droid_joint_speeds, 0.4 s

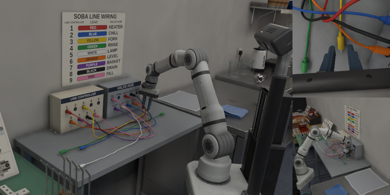R joints 58 28 90 8 63 49, 380 -465 42, 10 8 -99, 93 -36 7, 23. Torso joints 370. Base. Camera 436 1271 681, -3 -95 -32, -100 0 9

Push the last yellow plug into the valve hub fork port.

[-0.26, -0.29, 0.46, -0.72, -0.65, 0.70, 0.79, 0.000, 0.000, 0.000, 0.000]
